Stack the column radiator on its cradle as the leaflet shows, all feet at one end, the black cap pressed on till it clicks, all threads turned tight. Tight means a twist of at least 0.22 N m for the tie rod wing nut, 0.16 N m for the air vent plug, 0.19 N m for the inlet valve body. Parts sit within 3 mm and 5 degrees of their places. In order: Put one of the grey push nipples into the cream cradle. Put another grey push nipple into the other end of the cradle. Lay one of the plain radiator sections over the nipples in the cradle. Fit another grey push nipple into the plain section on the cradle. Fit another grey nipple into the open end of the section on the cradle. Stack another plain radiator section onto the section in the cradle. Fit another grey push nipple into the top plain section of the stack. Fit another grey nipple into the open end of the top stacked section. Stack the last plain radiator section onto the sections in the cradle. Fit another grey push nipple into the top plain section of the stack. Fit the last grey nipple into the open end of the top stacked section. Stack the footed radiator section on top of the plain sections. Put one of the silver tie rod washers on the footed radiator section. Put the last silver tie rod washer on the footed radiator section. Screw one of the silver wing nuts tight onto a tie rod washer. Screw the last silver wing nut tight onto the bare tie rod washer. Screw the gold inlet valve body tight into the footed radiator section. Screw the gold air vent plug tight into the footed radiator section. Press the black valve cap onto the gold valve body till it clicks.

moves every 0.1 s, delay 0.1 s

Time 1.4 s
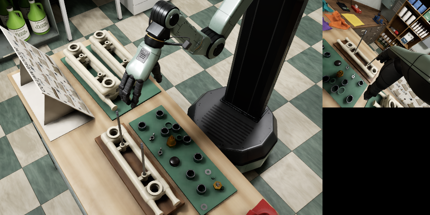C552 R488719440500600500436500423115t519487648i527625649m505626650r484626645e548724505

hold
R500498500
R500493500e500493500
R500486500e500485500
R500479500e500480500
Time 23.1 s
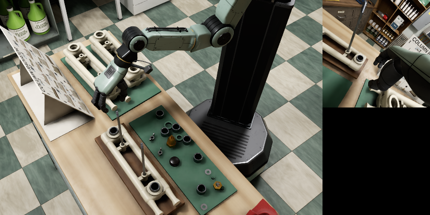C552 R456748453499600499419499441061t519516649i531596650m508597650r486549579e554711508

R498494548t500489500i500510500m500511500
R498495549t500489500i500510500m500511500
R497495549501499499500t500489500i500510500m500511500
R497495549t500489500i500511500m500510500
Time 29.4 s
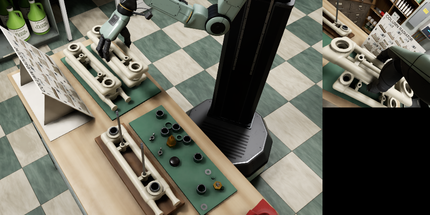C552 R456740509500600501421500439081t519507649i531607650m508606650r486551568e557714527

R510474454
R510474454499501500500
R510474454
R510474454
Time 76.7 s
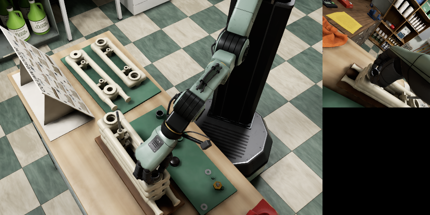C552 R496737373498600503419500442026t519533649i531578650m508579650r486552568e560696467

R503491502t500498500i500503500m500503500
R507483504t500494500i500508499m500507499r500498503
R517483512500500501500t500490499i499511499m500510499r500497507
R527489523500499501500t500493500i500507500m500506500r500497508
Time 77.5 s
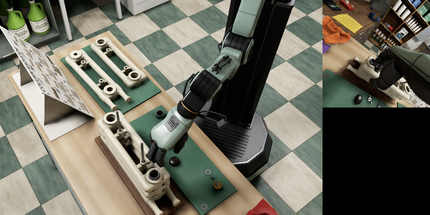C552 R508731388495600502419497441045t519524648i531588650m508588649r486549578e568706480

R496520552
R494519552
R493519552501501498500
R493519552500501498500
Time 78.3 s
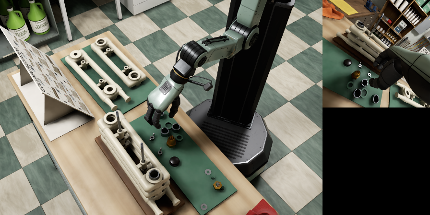C552 R503747433498600500419499442045t519524648i531588650m508588649r486549580e581719514

R494522546
R494524539
R496524524
R499521510
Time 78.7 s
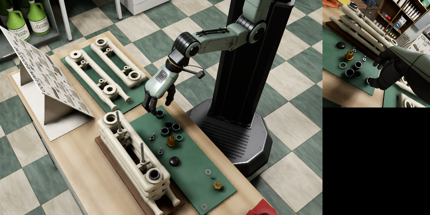C552 R500757453500600499418499442045t519524648i531588650m508588649r486549580e590720524

R500512502
hold
hold
hold
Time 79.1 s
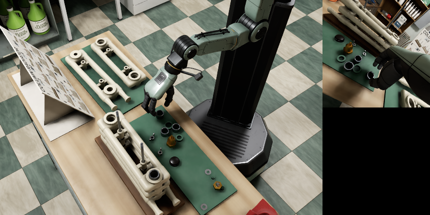C552 R500762456499600500418500442045t519524648i531588650m508588649r486549580e592720525

R500509500500500499500
R500518500
R499519500
R500516500t500501500i500498500m501499500
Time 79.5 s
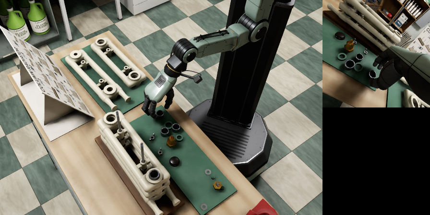C552 R500767456500600500418501442045t519524648i531588650m508588649r486549580e592720525

R500510500t500504500i500495500m501496500
R500504500t500504500i500495500
R500501500t500504500i500495500m500496500
Rt500503500i500495500m500496500
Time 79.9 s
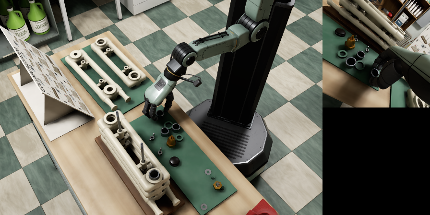C552 R500771456500600500418500442037t519528648i531583650m509584649r486549580e592720526

Rt500503500i500495500m500496500
Rt500503500i500495500m500496500
Rt500504500i500495500m500496500
Rt500504500i500494500m500496500
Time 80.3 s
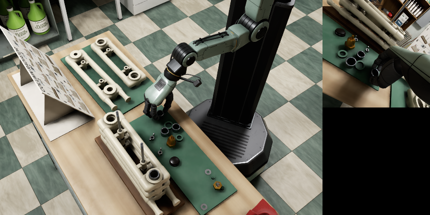C552 R500771456500600500418500442028t520531648i531577650m509579649r486549580e592720526

Rt500499500i500499499m500496500
Rt500501500i499498499m499500500
Rt501509498i499495499m499498499r500500499
R500499500t501516496i499492498m500496498r500500496
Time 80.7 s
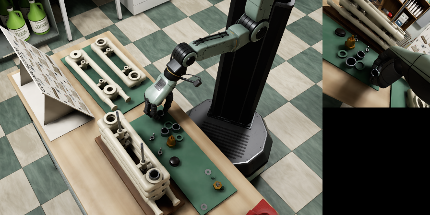C552 R500771456500600500418500442026t519531649i531576650m508577650r486549580e592720526

R499490500t501518496i499491498m500494498
R496478498t501517496i498490497m500493497r500500496
R488468492t502517496m500492497r500500497
R480462487t501515496m500493497r500500497
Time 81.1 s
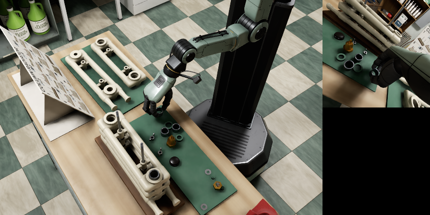C552 R499765455500600500418500442023t519534648i531575650m508577649r486549575e591720525

R474459483t502517496i498489497m500492498r500501497
R471460482t501512497i499491497m500495498r500501497
R469461481r500501497
R468461480t501513497i499492498r500501497
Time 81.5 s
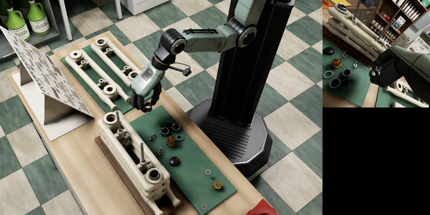C552 R487747448500600500418500442023t519533649i531575650m508576649r486550571e578719516

R467463479r500501497
R465467477
R462474475
R460480474t502514496m499494498r500501499
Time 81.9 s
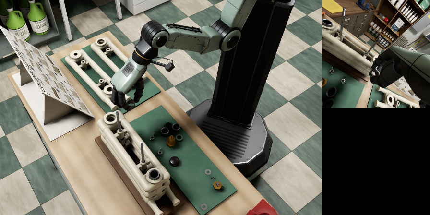C552 R472732438501600500418501442023t519533649i532575650m508577649r486551568e560713504

R465491477t502516496i498491497
R472500482t502518495i498490497m499493498r500501500
R484508490t502519495i498489496m500492497
R494512496
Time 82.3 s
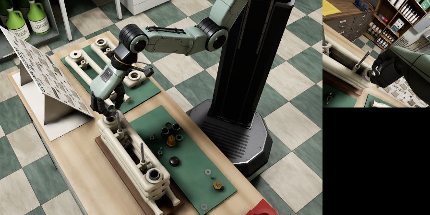C552 R458729429501600501418501442023t519534648i531575650m508576649r486552567e546704495

R499510499
Rt501516496i498491498m500494498
Rt501513497i498493498m500495498
Ri498492498
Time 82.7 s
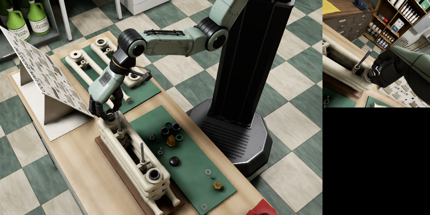C552 R457732428500600500418500442023t519534649i531575650m508576649r486552567e546704495

hold
R501502500
R501505500
R501506500
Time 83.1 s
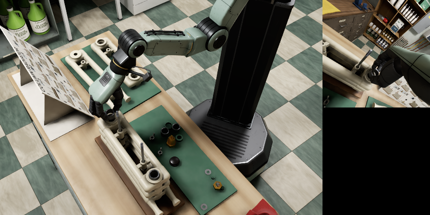C552 R457733428500600500418500442023t519533649i531575650m508576649r486552567e546704495

R500506500
R500506500
R500506500
hold
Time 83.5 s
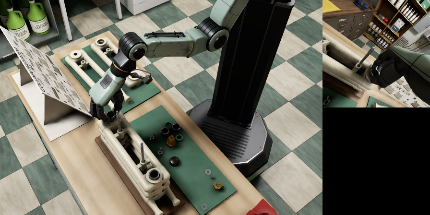C552 R457736428500600500418500442023t519533649i531575650m508576649r486552567e547705495

Rt501515496i499491497
Rt501513497i499492498
R500500500
Rt500510498i499494498m500497499
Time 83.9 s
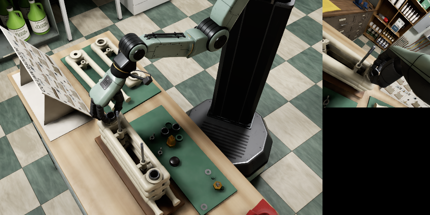C552 R457737428500600500418500442023t520533649i531575651m508576649r486552567e547705495

Rt500503499i499498499m500499499
R500501500t500499500i500501500m500501500
hold
Ri500501500m500501500
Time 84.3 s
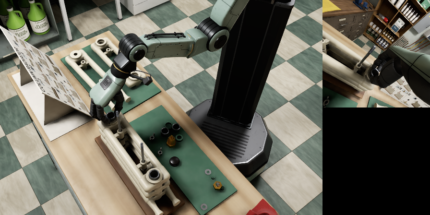C552 R457737428500600500418500442026t519531649i531576650m508577649r486552567e547705495

Rt500499500i500501500m500501500
R500498501t500497500i500503500m500503500
R500492502t500494499i500509499m500506500r500498503
R500485505t500499500i500504500m500502501r500498505
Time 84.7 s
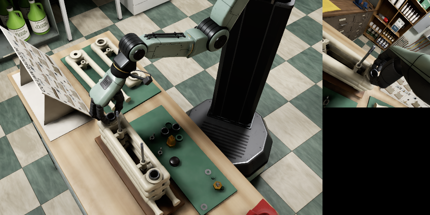C552 R457736428500600500418500442030t519529649i531578650m508580649r486552567e547705495

R498484516t500498500i499505500m500503500r500497507
R496489529t500496500i499505500m500505500r500499507
R496497540t500492500i500508500m500509500r500499506
R497503547t500490500i500510500m500511500r500500504
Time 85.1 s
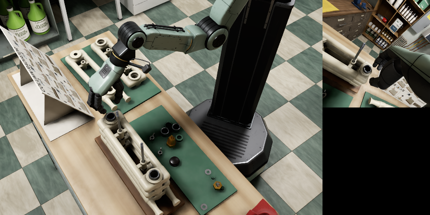C552 R456731437500600500418500442042t519525648i531586650m508586650r486549576e547706498

R498508549500499500500t500489500i500510500m500511500
R498510548t500489500i500511500m500511500r500500501
R498511548t500489500i500511500m500511500r500500501
R498512548t500489500i500511500m500511500
